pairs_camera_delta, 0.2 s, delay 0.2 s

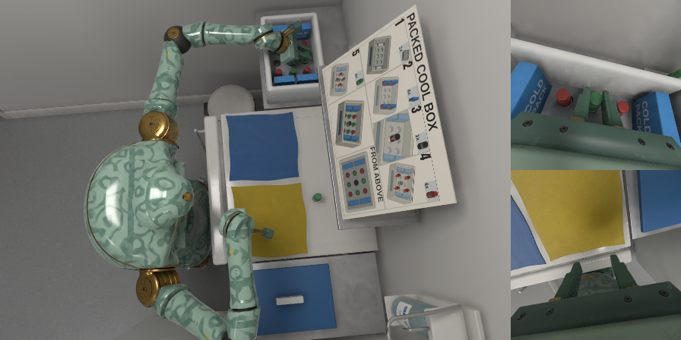R -48 186 1111, 0 21 98, 5 98 -21, 50. L 188 -420 1301, 77 7 63, 9 97 -21, 20. Base. Camera 1277, 0 -21 -98

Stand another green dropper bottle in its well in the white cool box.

R: position x=+0 y=+0 z=+0 rotation rx=+0.0 ry=+0.1 rz=+0.0 | L: position x=+0 y=+1 z=+6 grip=-20 | base forward=+0 left=+0 turn_left=+0.0
